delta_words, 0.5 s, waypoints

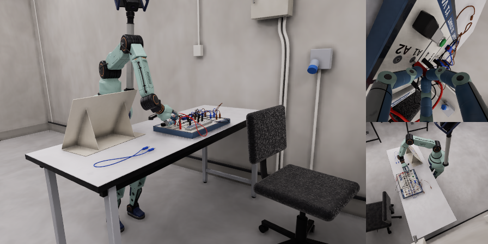R -65 343 1525, 45 54 71, 26 -84 47, 5, tips 0 -17 146, 7 3 143, -7 2 143. Base. Camera 1174, -1 23 97, 100 3 0

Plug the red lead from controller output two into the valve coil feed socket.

R left 1 down 6 tipnear 3 tipleft 2 close 5t500499500i493499496m509498495 B500500500
